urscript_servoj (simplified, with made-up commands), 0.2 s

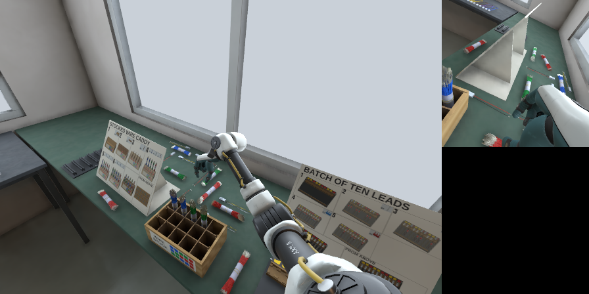R joints 38 34 76 53 -82 -12, 579 -397 915, -5 25 -97, 98 21 0, 20, tips 15 23 124, 15 71 125, 6 44 74, -10 40 66, -22 39 60. Torso joints 345. Base. Head -40 32. Camera 80 -63 1466, 63 -55 -55, -64 -76 2
servoj([0.6569, 0.5883, 1.3279, 0.9336, -1.4268, -0.2163])
rq_move(203)
set_thumb([0.015, 0.023, 0.124])
set_index([0.015, 0.071, 0.125])
set_middle([0.006, 0.044, 0.074])
set_ring([-0.010, 0.040, 0.066])
set_little([-0.022, 0.039, 0.060])
set_torso([0.345])
set_base([0.000, 0.000, 0.0000])
set_head([-0.7002, 0.5513])

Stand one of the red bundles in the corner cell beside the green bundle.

servoj([0.6372, 0.5803, 1.3201, 0.9286, -1.4011, -0.2245])
set_ring([-0.010, 0.040, 0.065])
set_base([0.000, 0.000, -0.0001])
set_head([-0.6982, 0.5512])
